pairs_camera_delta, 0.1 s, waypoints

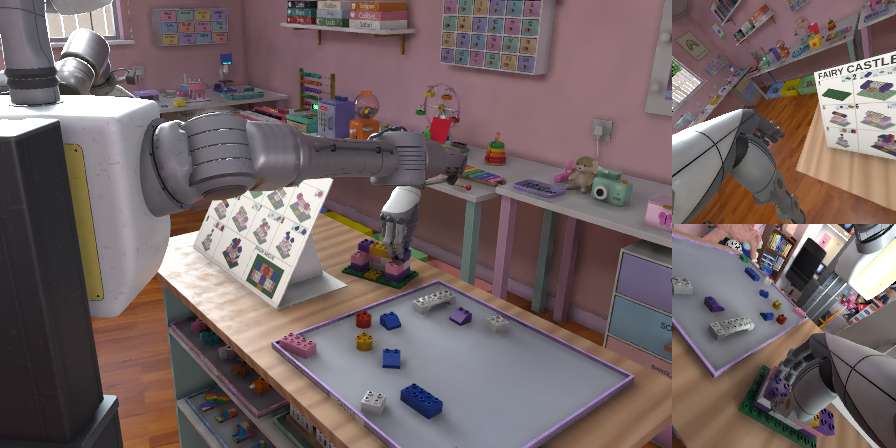R 153 60 1423, -1 93 36, -59 28 -75, 25, tips 15 29 134, 27 70 135, 8 70 135, -11 47 60. L -464 -179 1358, 0 93 36, -10 35 -93, 104, tips 9 10 133, 25 -112 135, 6 -113 135, -11 -113 131. Base. Camera 634, 0 -93 -36

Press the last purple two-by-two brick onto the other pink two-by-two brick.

R: position x=-1 y=+15 z=+5 rotation rx=+0.2 ry=+0.0 rz=-0.2 grip=-15 thumb thumb_x=+4 thumb_y=+43 thumb_z=-20 index index_x=-4 index_y=-22 index_z=-8 middle middle_x=-2 middle_y=-20 middle_z=-9 ring ring_x=+0 ring_y=-1 ring_z=+0 | L: position x=+0 y=+0 z=+1 rotation rx=+0.0 ry=+0.0 rz=+0.0 | base forward=+0 left=+0 turn_left=+0.1
